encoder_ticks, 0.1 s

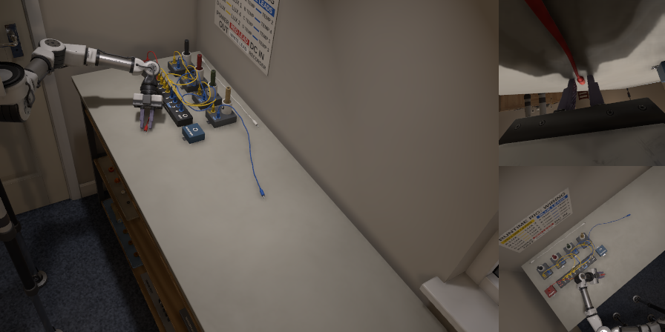R joints -64 85 104 83 -135 -87 -73, 684 72 865, -37 -67 -65, 88 -48 0, 21. Torso joints 662. Base. Camera 228 -1294 2047, 42 59 -69, 86 -49 10
1319,3015,3232,2993,507,1056,1214,21,662,0,0,2048

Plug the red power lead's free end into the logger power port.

1318,3014,3233,2995,507,1058,1214,0,662,0,0,2048
